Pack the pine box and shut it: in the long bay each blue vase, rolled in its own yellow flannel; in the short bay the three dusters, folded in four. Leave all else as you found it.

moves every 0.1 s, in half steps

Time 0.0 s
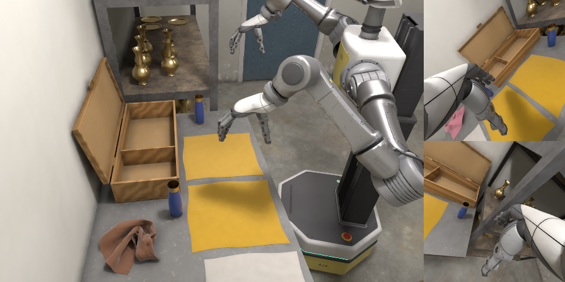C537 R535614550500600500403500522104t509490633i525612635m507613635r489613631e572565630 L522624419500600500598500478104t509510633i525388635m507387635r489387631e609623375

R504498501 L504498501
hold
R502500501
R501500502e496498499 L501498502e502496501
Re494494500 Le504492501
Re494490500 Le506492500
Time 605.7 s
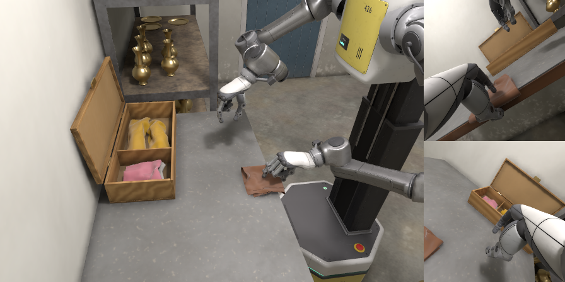C537 R513646474494599491405491471022t514524634i516577636m507547580r489543572e540617573 L549682437444582493582557511027t513482634i516426636m507453580r489456571e658638382

Lt501496500i500506500
L506498502t501495500i500506500
L506498502t501495500i500506500
L506496502t501495500i501506500
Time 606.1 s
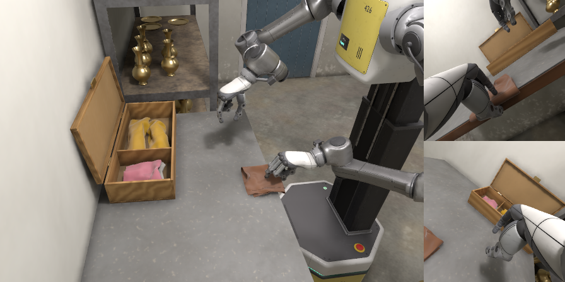C537 R513646474494599491405491471022t514524634i516577636m507547580r489543572e540617573 L550681438444582493582557511018t514476634i517433636m507453580r489456571e658637382

L506496502t501495500i501507500
L508496500t501495500i501506500
L508498500t501495500i501506500
L506500502t501495500i501507499
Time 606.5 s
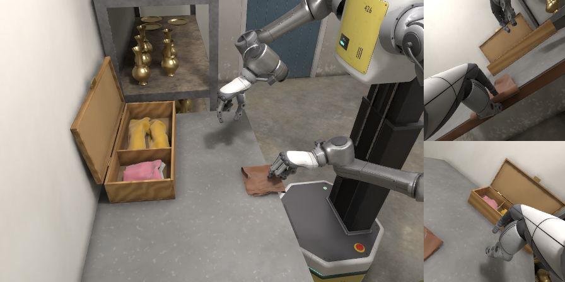C537 R513646474494599491405491471022t514524634i516577636m507547580r489543572e540617573 L551681437444582493582557511010t515471634i518439636m507453580r489456571e659637382

L506500502t501495500i501507499
L508502502t501495500i501507499
L508504502t501495500
L508504502t501495500i500503499e495498494
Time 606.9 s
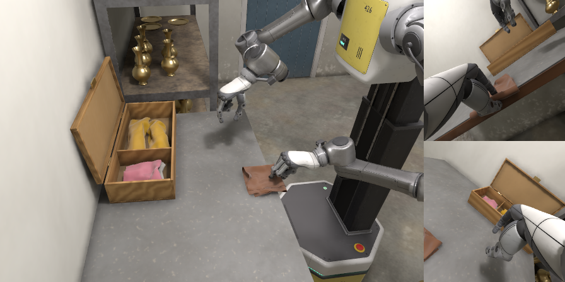C537 R513646474494599491405491471022t514524634i516577636m507547580r489543572e540617573 L552681438443582492581557511003t516466634i518441637m507453580r489456571e660637382

L506506500t501495500e495498494
Lt501495500
Lt501495500
L502502501t501495500
Lt501494500
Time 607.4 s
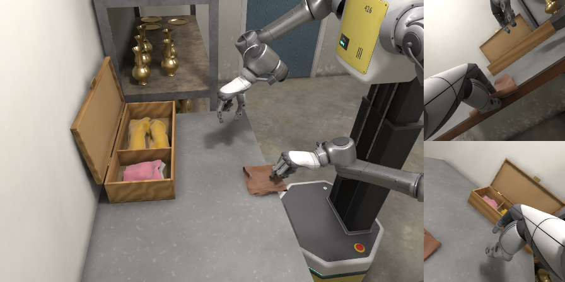C537 R513646474494599491405491471022t514524634i516577636m507547580r489543572e540617573 L553681438443582493581557511000t517461635i518441636m507453580r489456571e660636381

L502500501t501494499
L502498501t501494499
L502498501t501489496i502513496m500500499r500500499
L502498501t502482493i503520492m500500496r500500497
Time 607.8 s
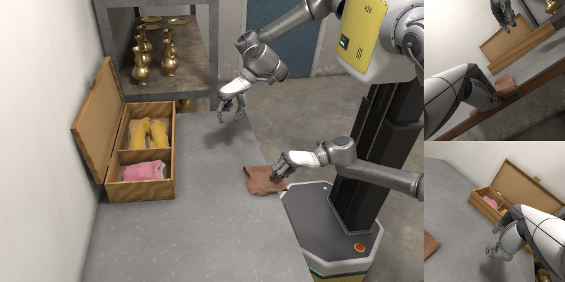C537 R513646474494599491405491471022t514524634i516577636m507547580r489543572e540617573 L553681437444582493582557511000t517460635i518442636m507453580r489456571e660636381

Lt503475490i505526489
Lt503476491m500500496r500500497
L501500502t503474491i496521490m500500497r500500497
Lt503474490i502523489m500500497r500500497
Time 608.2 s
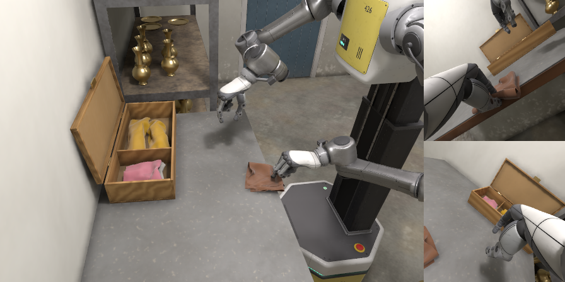C537 R513646474494599491405491471022t514524634i516577636m507547580r489543572e540617573 L553681437444582493582557511000t517461635i518445635m507453575r489456568e660636381

Lt503473490m500500497r500500497
Lt503474490m500500497r500499497
Lt503474490m500500497r500499497
L500496500t503474490m500500497r500499497
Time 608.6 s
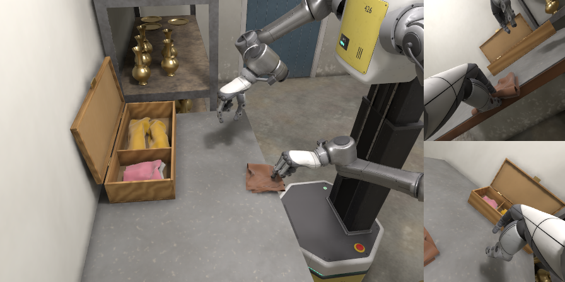C537 R513646474494599491405491471022t514524634i516577636m507547580r489543572e540617573 L553681437444582493582557511000t517460635i518445636m507453572r489455564e660636381

L499490502501500498500t503474490m500500497r500499497
L498478501502498494500t503474490m500499497
L494462500500496492500t503474490r500499498
L489448501501496490500t503474490m500499499r500499499
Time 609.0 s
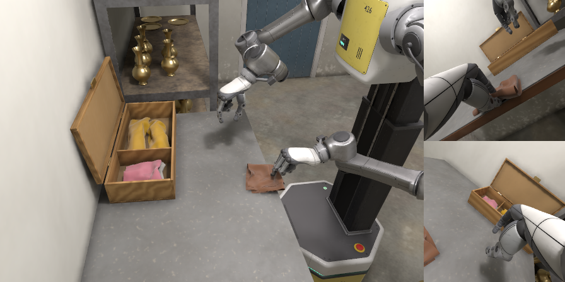C537 R513646474494599491405491471022t514524634i516577636m507547580r489543572e540617573 L552676437447584493584554512000t517460635i518445636m507452568r489454561e660636381

L485440502502496488500t503474490e467500490
L481436501502498486500t503474490e454500486
L477434499501498484500t503474490e443502489
L473434500501498484500t503474490e433504492
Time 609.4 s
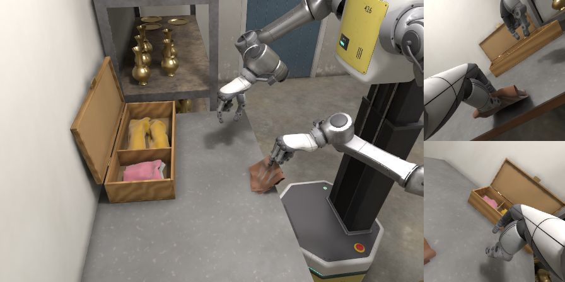C537 R513646474494599491405491471022t514524634i516577636m507547580r489543572e540617573 L548664437456590493588544515000t517460635i518445636m507452568r489453560e651636378

L468436503503498484500t503474490e422504495
L465440504503498484500t503474490e413504497
L461440503501498484500t503474490
L460444502500500485500t503474490
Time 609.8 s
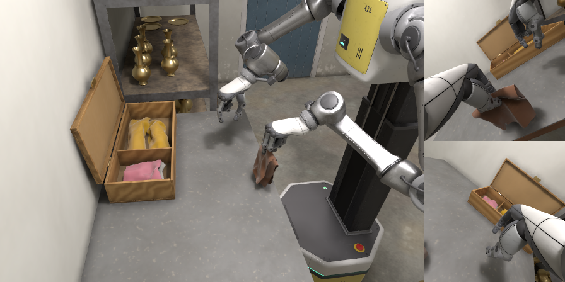C537 R513646474494599491405491471022t514524634i516577636m507547580r489543572e540617573 L541651437468594495593533517000t517460635i518445636m507452568r489453560e633636377

L458450502502500488500t503474490
L456454501502500488500t503474490
L453454503501500490500t503474490
L449456501500502492500t503474490e418476500
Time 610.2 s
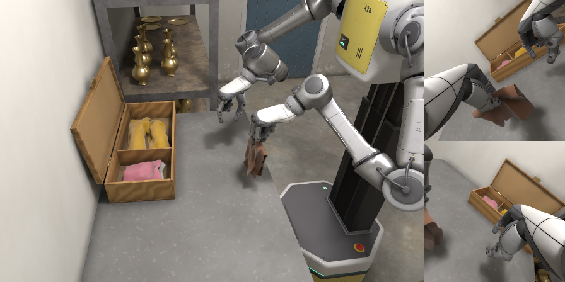C537 R513646474494599491405491471022t514524634i516577636m507547580r489543572e540617573 L531642437476597496596524516000t517460635i518445636m507452568r489453560e616634378

L445458502500502494500t503474490e423472500
L441458501502502494500t503474490e425472505
L441462501502502494500t503474490e431474508
L439466502500502492500t503474490e433472509
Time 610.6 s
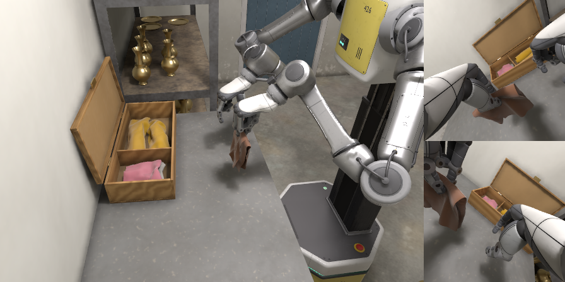C537 R513646474494599491405491471022t514524634i516577636m507547580r489543572e540618573 L519634437482598497597518515000t517460635i518445636m507452568r489453560e600629379

L439470502500500492500t503474490e436472512
L439474502502500494500t503474490
L439480502501502496500t503474490
L439482500501502498500t503474490
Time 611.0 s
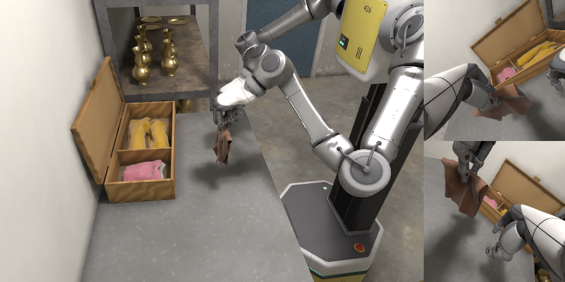C537 R513646474494599491405491471022t514524634i516577636m507547580r489543572e540617573 L505629437488599498598512514000t517460635i518445636m507452568r489453560e587623382

L439486500500502500500t503474490
L439488500500502500500t503474490
L439488502t503474490
L439490502499502502500t503474490
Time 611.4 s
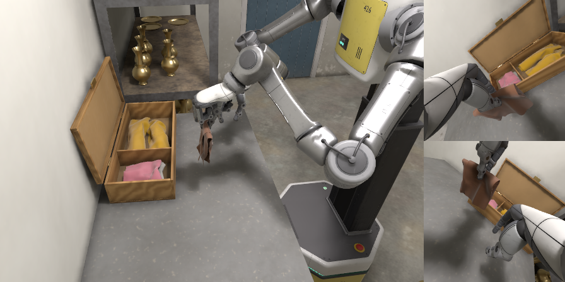C537 R513646474494599491405491471022t514524634i516577636m507547580r489543572e540617573 L491626437489599499599511513000t517460635i518445636m507452568r489453560e579619385

L437492502t503474490
L439492500499502502500t503474490
L446494500t503474490e469480514
L456496501499502502500t503474490e476482510
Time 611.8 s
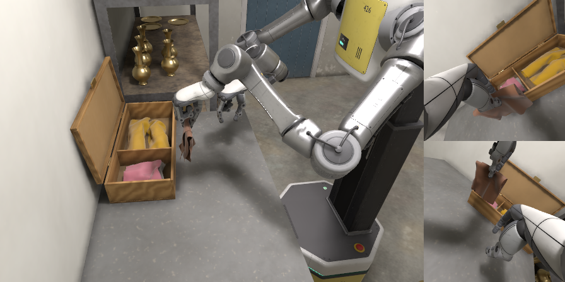C537 R513646474494599491405491471022t514524634i516577636m507547580r489543572e540617573 L479625437489599499599511511000t517460635i518445636m507452568r489453560e571614388

L471498500t503474490
L487498502t503474490
L498498501t503474490
L501498502501500502500t503474490
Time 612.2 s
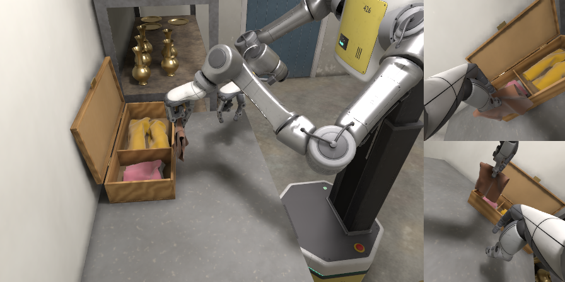C537 R513646474494599491405491471022t514524634i516577636m507547580r489543572e540617573 L474625436489599499599511511000t517460635i518445636m507452568r489453560e569613390

Lt503474490
Lt503474490
L502498501t503474490
Lt503474490
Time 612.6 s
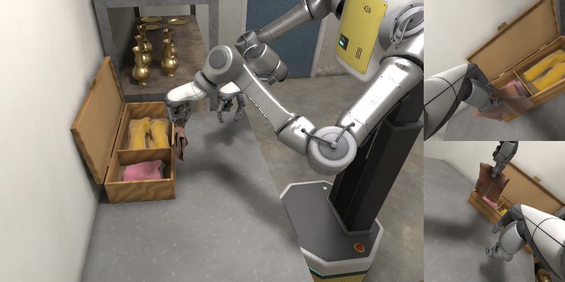C537 R513646474494599491405491471022t514524634i516577636m507547580r489543572e540617573 L473625436488599499599512511000t517460635i518445636m507452568r489453560e569613390

Lt503474490
Lt503474490
Lt503474490
Lt503474490
Lt503474490
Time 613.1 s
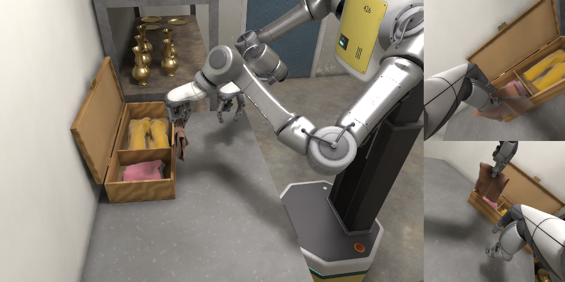C537 R513646474494599491405491471022t514524634i516577636m507547580r489543572e540617573 L473625436488599499599512511000t517460635i518445636m507452568r489453560e569613389

Lt503474490
L501498502t503474490
L495498503498500501500t503474490
L485498502t503474490
L472498502495500503500t503474490
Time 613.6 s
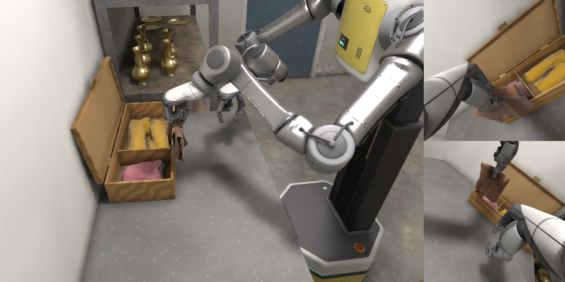C537 R513646474494599491405491471022t514524634i516577636m507547580r489543572e540617573 L471625436487599498599513511000t517460635i518445636m507452568r489453560e568613390

L460498502493500504500t503474490
L451498504493500504500t503474490
L447500503493500504500t503474490
L444502504490500505500t503474490
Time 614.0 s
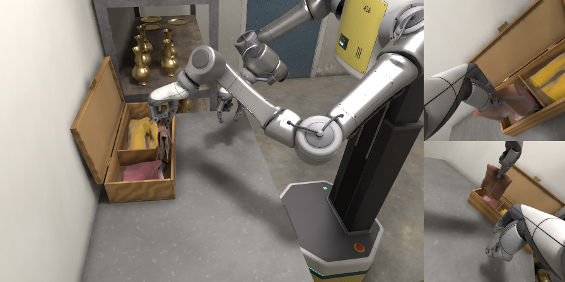C537 R513646474494599491405491471022t514524634i516577636m507547580r489543572e540617573 L460626436485599492598515510000t517460635i518445636m507452568r489453560e563610395

L445502502489500507500t503474490
L447502503491500508500t503474490
L448504501491500508500t503474490
L446506500493500508500t503474490
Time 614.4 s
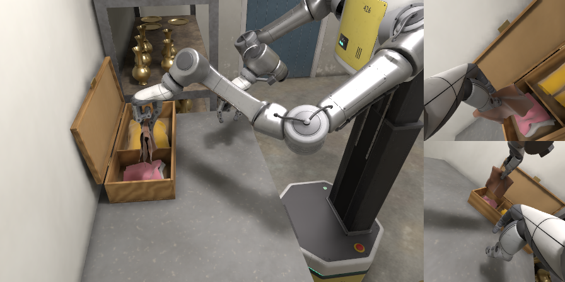C537 R513646474494599491405491471022t514524634i516577636m507547580r489543572e540617573 L447627436481597485598520509000t517460635i518445636m507452568r489453560e557606402

L444508500495500509500t503474490e476484532
L444514500498500512500t503474490e476486532
L444518498498500514500t503474490
L449522497498500514500t503474490
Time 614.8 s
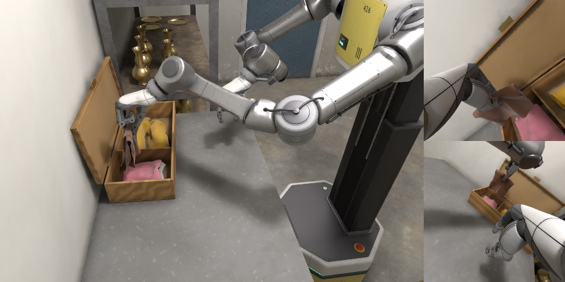C537 R513646474494599491405491471022t514524634i516577636m507547580r489543572e540617573 L434631435474595483596527508000t517460635i518445636m507452568r489453560e552604408

L458526500500500513500t503474490
L469534499500500513500t503474490
L480538498498500512500t503474490
L488544498499500510500t503474490
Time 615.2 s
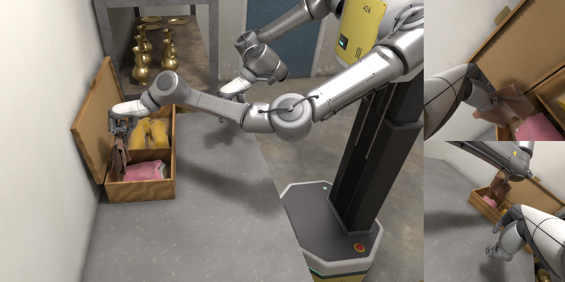C537 R513646474494599491405491471022t514524634i516577636m507547580r489543572e540617573 L427638435467593483594534508000t517460635i518445636m507452568r489453560e551606414

L494542500500500506500t503474490
L498530499501500504500t503474490
L502516501501500504500t503474490
L504508501t503474490
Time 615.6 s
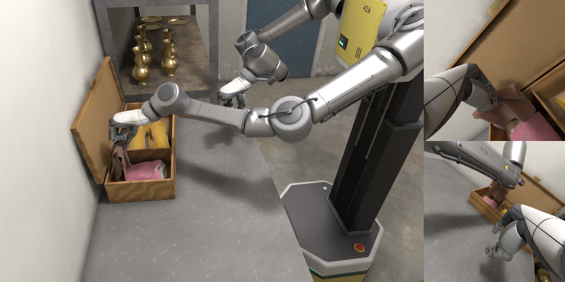C537 R513646474494599491405491471022t514524634i516577636m507547580r489543572e540617573 L426644435465592483592537508000t517460635i518445636m507452568r489453560e552609417

Lt503474490
Lt503474490
Lt503474490
Lt503474490
Lt503474490
L504496499t503474490
Lt503474490
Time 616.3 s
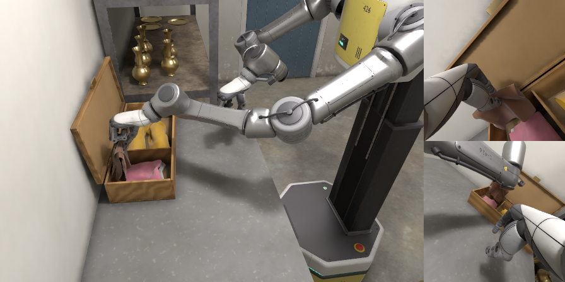C537 R513646474494599491405491471022t514524634i516577636m507547580r489543572e540617573 L426645435464592483592537508000t517460635i518445636m507452568r489453560e552609417

L502496499t503474490
Lt503474490
Lt503474490
Lt503474490
Lt503474490
Lt503474490
Lt503474490
L504500501t503474490
L506502502499500502500t503474490
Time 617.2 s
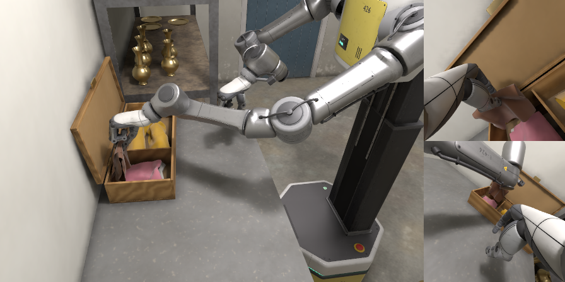C537 R513646474494599491405491471022t514524634i516577636m507547580r489543572e540617573 L426645435464592483592537508000t517460635i518445636m507452568r489453560e552609417

L512508502499500504500t503474490
L516516501498500506500t503474490
L522520503500500508500t503474490
L528522504500500508500t503474490
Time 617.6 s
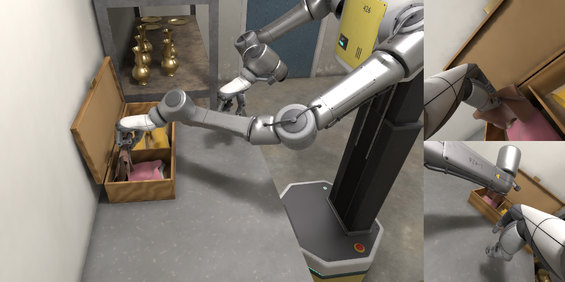C537 R513646474494599491405491471022t514524634i516577636m507547580r489543572e540617573 L430649435460590483590542508000t517460635i518445636m507452568r489453560e555614415

L532522504t503474490
L535520502499500504500t503474490
L537518503t503474490e522520484
L536518505t503474490
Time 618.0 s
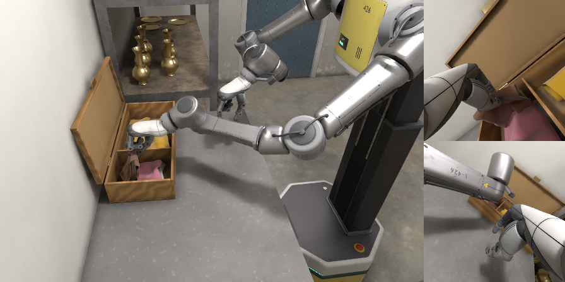C537 R513646474494599491405491471022t514524634i516577636m507547580r489543572e540617573 L437653435458589482589544508000t517460635i518445636m507452568r489453560e561620411

L534518504501500498500t503474490
L534520506501500496500t503474490
L532520505500500492500t503474490
L530524503500500485500t503474490
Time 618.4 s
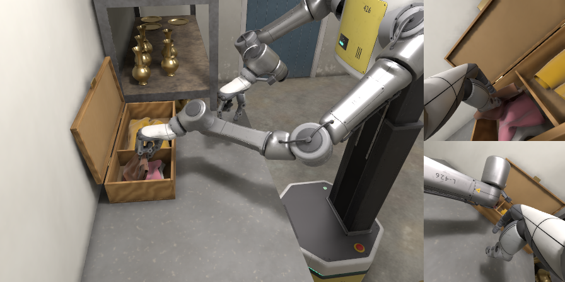C537 R513646474494599491405491471022t514524634i516577636m507547580r489543572e540617573 L444658436462591483591540508000t517460635i518445636m507452568r489453560e566624409

L526524504503500484500t503474490
L520526502505500483500t503474490
L516526501506502481500t503474490
L511526499506502481500t503474490
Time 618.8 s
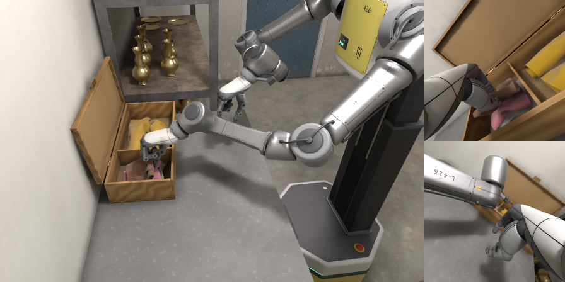C537 R513646474494599491405491471022t514524634i516577636m507547580r489543572e540617573 L448665437474596486596527509000t517460635i518445636m507452568r489453560e566624408

L508522500507502485500t503474490
L504512501505502491500t503474490
L502506501504500495500t503474490
Lt503474490
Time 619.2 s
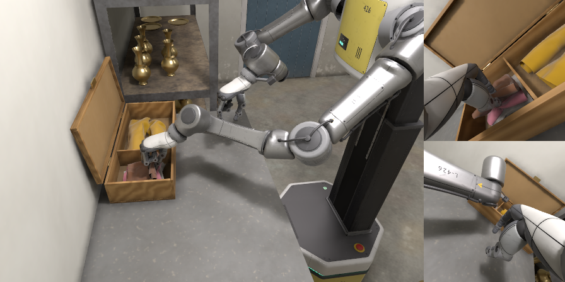C537 R513646474494599491405491471022t514524634i516577636m507547580r489543572e540617573 L448668437480597490597521509000t517460635i518445636m507452568r489453560e565623408

Lt503474490
Lt503474490
Lt503474490
Lt503477492i504521491r500500501
L504496501t501490496i501506497m500501505r500502504
Lt498507499i498485501m500502508r500503508
Lt498515499i498479501m500501507r500501508
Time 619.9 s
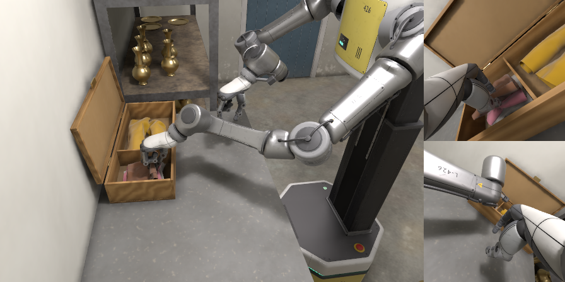C537 R513646474494599491405491471022t514524634i516577636m507547580r489543572e540617573 L449668437480597490597521509000t517462634i517439636m507453574r489456566e565623408

Lt497517499i498475500m500499505r500501506
Lt498511500i499488499m500499504r500501504
Li500497499m500500502
Lm500500502
Lt500499500m500500502
